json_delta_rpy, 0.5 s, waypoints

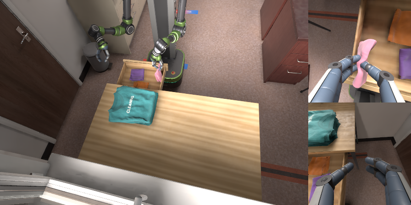R 565 -378 921, 70 -1 -72, 1 -100 2, 27, tips 0 -23 146, 12 21 146, -12 22 147. L 510 79 812, 20 19 -96, 6 -98 -18, 0, tips 0 7 146, 12 -6 148, -12 -6 147. Base. Camera 1397 365 2022, -41 -19 -89, -20 97 -11

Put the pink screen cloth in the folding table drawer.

{"right": {"rotation": {"roll": -0.1, "pitch": 0.0, "yaw": 0.0}, "thumb": {"thumb_x": 0.0, "thumb_y": -0.2, "thumb_z": 0.1}, "index": {"index_x": 0.0, "index_y": -0.1, "index_z": 0.1}, "middle": {"middle_x": 0.0, "middle_y": -0.2, "middle_z": 0.1}}, "left": {"position": {"x": -1.2, "y": -88.2, "z": -63.2}, "rotation": {"roll": 13.3, "pitch": -0.1, "yaw": 0.1}, "thumb": {"thumb_x": 0.0, "thumb_y": -17.0, "thumb_z": -8.4}, "index": {"index_x": 0.0, "index_y": 14.5, "index_z": -7.3}, "middle": {"middle_x": 0.0, "middle_y": 13.6, "middle_z": -6.6}}, "base": {"forward": 0.1, "left": 0.2, "turn_left": 0.0}}
